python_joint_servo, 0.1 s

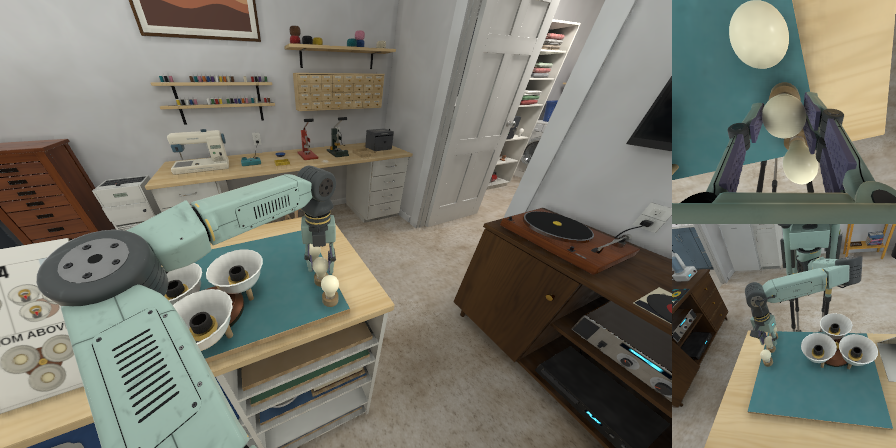R joints -35 110 86 99 70 90 -51, 703 -151 88, 0 0 -100, -25 -97 0, 44. Torso joints 618. Base. Camera 240 -30 528, 79 -29 -54, -34 -94 0
arm.servo_j([-0.605, 1.913, 1.504, 1.736, 1.219, 1.575, -0.892])
arm.gripper.move(0.044)
torso.move(0.618)
base.move(0.000, 0.000, 0.000)

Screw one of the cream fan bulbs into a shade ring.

arm.gripper.move(0.034)
